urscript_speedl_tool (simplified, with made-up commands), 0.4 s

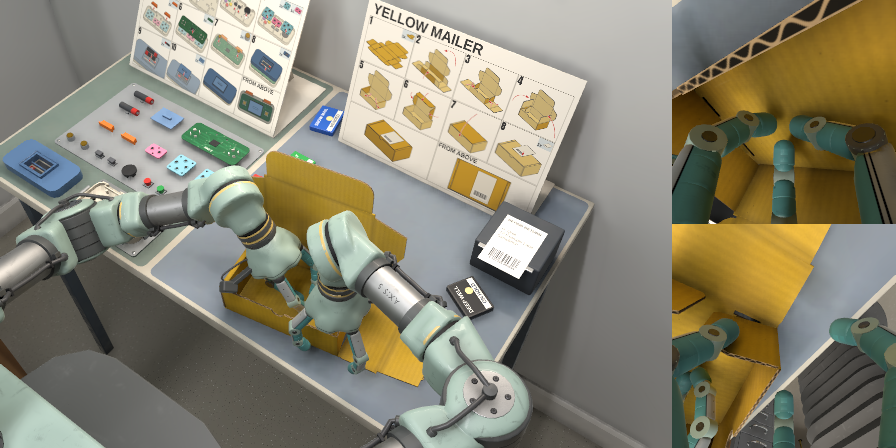R -1 959 540, -2 100 -4, -46 -5 -89, 80, tips 0 -47 146, 42 24 146, -42 24 147. L -55 994 647, 44 88 -19, -80 48 37, 14, tips 0 14 145, 13 -7 147, -14 -8 147. Base. Camera 1015, 0 78 63, 100 0 0

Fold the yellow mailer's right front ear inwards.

right: speedl(in_tool([0.000, -0.006, 0.004, 0.01, 0.00, 0.00]), a=5)
right: rq_move(139)
right: set_thumb([0.000, 0.011, 0.000])
right: set_index([-0.008, -0.005, 0.000])
right: set_middle([0.008, -0.007, 0.000])
left: speedl(in_tool([0.000, 0.000, 0.000, 0.00, 0.00, 0.00]), a=5)
left: rq_move(198)
left: set_thumb([0.000, 0.000, 0.000])
left: set_index([0.000, 0.000, 0.000])
left: set_middle([0.000, 0.000, 0.000])
set_base([0.000, 0.000, 0.000])
